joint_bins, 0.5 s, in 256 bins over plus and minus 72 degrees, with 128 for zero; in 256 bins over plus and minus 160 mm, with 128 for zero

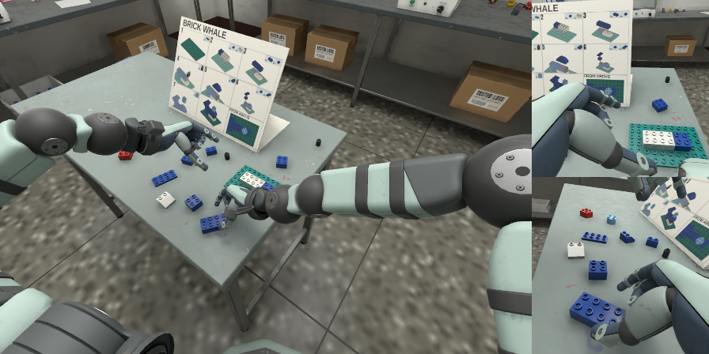R joints 118 -7 53 102 4 11 -1, 384 225 839, -35 51 -78, 82 57 0, 35, tips 12 7 104, 13 72 105, 5 37 62, -8 34 55. L joints 165 90 34 123 49 -6 -23, 466 273 951, 13 -70 -70, -98 -19 0, 53, tips 12 5 104, 13 -84 105, 5 -37 62, -9 -34 55. Torso joints 602. Base. Camera 127 27 1332, 62 21 -76, 32 -95 0

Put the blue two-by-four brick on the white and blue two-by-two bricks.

123 123 127 125 127 131 127 49 128 135 128 128 120 128 128 128 128 128 128 128 128 128 128 128 128 128 128 166 128 128 128 128 128 128 128 128 128 128 128 128 128 128 128 128
